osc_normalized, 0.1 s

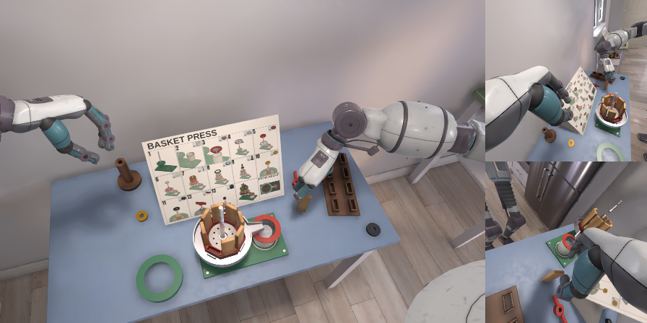R 569 -197 148, 4 0 -100, -25 97 -1, 28, tips 24 24 134, 25 91 135, 9 54 93. L 737 294 463, -26 -24 -94, -50 86 -8, 16, tips 22 -40 153, 30 -76 155, 6 -76 154. Base. Camera 248 231 1018, 48 -28 -83, -48 -88 3

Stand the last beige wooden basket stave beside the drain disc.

[-0.003, -0.004, -0.003, 0.052, -0.120, 0.134, 0.53, 0.000, 0.000, 0.000, 0.000, 0.000, 0.000, 0.000, 0.000, 0.000, 0.000, 0.000, 0.000, 0.000, 0.000, 0.000, 0.72, 0.000, 0.000, 0.000, 0.000, 0.000, 0.000, 0.000, 0.000, 0.000, 0.000, 0.000, 0.000]
